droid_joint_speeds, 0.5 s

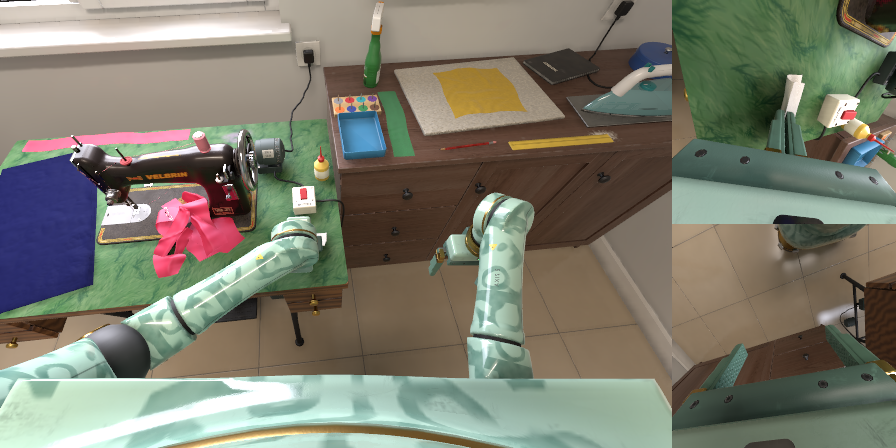R joints 10 -7 13 97 128 126 122, 385 -277 803, 0 0 -100, 0 100 0, 110. L joints 24 13 -55 89 25 -88 -5, 454 77 799, 49 3 -87, 87 5 49, 2. Torso joints 412. Base. Head 0 58. Camera 111 0 1435, 53 0 -85, 0 -100 0

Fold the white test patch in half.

[0.00, 0.00, 0.00, 0.00, 0.00, 0.00, 0.00, 0.00, -0.16, 0.08, -0.16, 0.08, -0.53, 0.22, 0.22, 0.97, 0.000, 0.000, 0.000, 0.000, 0.00, 0.00]
